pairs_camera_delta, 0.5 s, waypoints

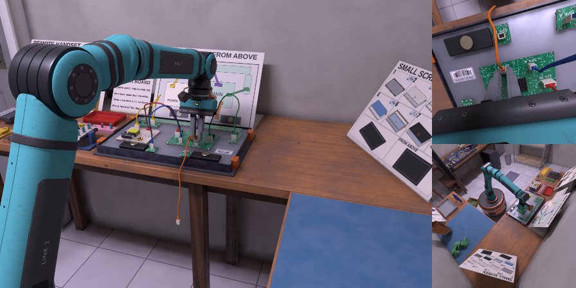R -62 -25 1158, -7 97 23, -95 -13 28, 11. Base. Camera 1347, -1 -90 -44

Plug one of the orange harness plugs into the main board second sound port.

position x=+3 y=+0 z=+10 rotation rx=-0.1 ry=+0.0 rz=+0.0 grip=-3 | base forward=+0 left=-1 turn_left=+0.1
